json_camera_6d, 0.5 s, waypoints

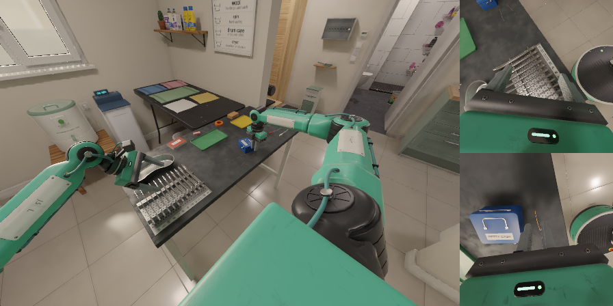R 143 -33 896, -1 76 65, 59 53 -61, 18. L -259 83 556, 61 37 70, 13 83 -55, 91. Camera 614, 0 -76 -65
{"right": {"position": [0.143, -0.033, 0.896], "rotation": [0.810, -0.377, 0.448, 0.586, 0.529, -0.614], "gripper": 0.018}, "left": {"position": [-0.259, 0.083, 0.556], "rotation": [0.781, -0.421, -0.461, 0.125, 0.829, -0.545], "gripper": 0.091}}

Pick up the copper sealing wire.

{"right": {"position": [0.143, 0.007, 0.930], "rotation": [0.810, -0.379, 0.447, 0.586, 0.531, -0.612], "gripper": 0.018}, "left": {"position": [-0.257, 0.053, 0.616], "rotation": [0.399, -0.806, -0.437, 0.639, 0.586, -0.498], "gripper": 0.081}}
